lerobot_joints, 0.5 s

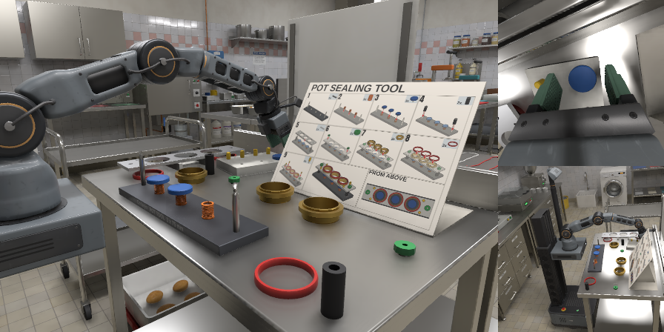R joints -2 63 45 -7 48 15, 764 11 78, 42 -8 -91, -17 -99 1, 68. Torso joints 519. Base. Camera 24 -754 273, 60 76 -24, 78 -62 -1
{"j1.pos": -2.3, "j2.pos": 62.7, "j3.pos": 44.6, "j4.pos": -7.2, "j5.pos": 48.4, "j6.pos": 15.4, "grip.pos": 72, "t1.pos": 519.2, "forward.pos": 0.0, "left.pos": 0.0, "turn_left.pos": 0.0}

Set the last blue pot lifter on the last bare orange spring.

{"j1.pos": -2.4, "j2.pos": 64.3, "j3.pos": 42.7, "j4.pos": -7.3, "j5.pos": 48.2, "j6.pos": 15.5, "grip.pos": 72, "t1.pos": 519.1, "forward.pos": 0.0, "left.pos": 0.0, "turn_left.pos": 0.0}
